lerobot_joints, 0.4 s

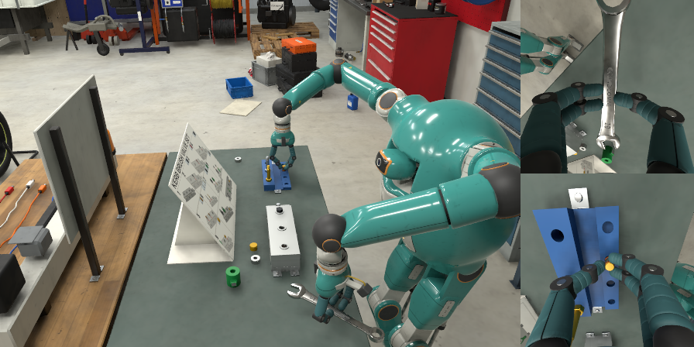R joints 54 97 -54 113 -85 75 41, 372 -421 37, 0 1 -100, -99 17 0, 4, tips 0 -11 145, 12 10 146, -12 10 147. L joints 117 80 -120 90 -58 73 56, 461 375 102, -11 -9 -99, 79 59 -14, 12, tips 0 17 130, 12 -13 131, -12 -12 131. Torso joints 477. Base. Camera 732 1007 830, -16 -86 -49, -98 20 -4
{"right_j1.pos": 53.9, "right_j2.pos": 97.1, "right_j3.pos": -54.2, "right_j4.pos": 113.3, "right_j5.pos": -85.3, "right_j6.pos": 75.1, "right_j7.pos": 41.4, "right_grip.pos": 3, "right_thumb_x.pos": 0.0, "right_thumb_y.pos": -10.7, "right_thumb_z.pos": 145.3, "right_index_x.pos": 11.5, "right_index_y.pos": 9.9, "right_index_z.pos": 146.4, "right_middle_x.pos": -11.5, "right_middle_y.pos": 10.2, "right_middle_z.pos": 146.5, "left_j1.pos": 116.7, "left_j2.pos": 79.5, "left_j3.pos": -120.2, "left_j4.pos": 89.5, "left_j5.pos": -57.7, "left_j6.pos": 72.6, "left_j7.pos": 56.2, "left_grip.pos": 10, "left_thumb_x.pos": 0.0, "left_thumb_y.pos": 17.0, "left_thumb_z.pos": 129.8, "left_index_x.pos": 11.5, "left_index_y.pos": -12.6, "left_index_z.pos": 131.3, "left_middle_x.pos": -11.5, "left_middle_y.pos": -12.5, "left_middle_z.pos": 131.1, "t1.pos": 477.3, "forward.pos": 0.0, "left.pos": 0.0, "turn_left.pos": 0.0}

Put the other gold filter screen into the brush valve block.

{"right_j1.pos": 58.1, "right_j2.pos": 96.9, "right_j3.pos": -51.2, "right_j4.pos": 116.3, "right_j5.pos": -82.8, "right_j6.pos": 81.0, "right_j7.pos": 43.7, "right_grip.pos": 0, "right_thumb_x.pos": 0.0, "right_thumb_y.pos": -5.5, "right_thumb_z.pos": 143.2, "right_index_x.pos": 11.5, "right_index_y.pos": 6.2, "right_index_z.pos": 145.2, "right_middle_x.pos": -11.5, "right_middle_y.pos": 6.9, "right_middle_z.pos": 145.4, "left_j1.pos": 116.7, "left_j2.pos": 79.5, "left_j3.pos": -120.2, "left_j4.pos": 89.4, "left_j5.pos": -57.6, "left_j6.pos": 72.7, "left_j7.pos": 56.2, "left_grip.pos": 0, "left_thumb_x.pos": 0.0, "left_thumb_y.pos": 3.8, "left_thumb_z.pos": 121.6, "left_index_x.pos": 11.5, "left_index_y.pos": 1.2, "left_index_z.pos": 122.3, "left_middle_x.pos": -11.5, "left_middle_y.pos": 0.4, "left_middle_z.pos": 123.1, "t1.pos": 477.4, "forward.pos": 0.0, "left.pos": 0.0, "turn_left.pos": 0.0}
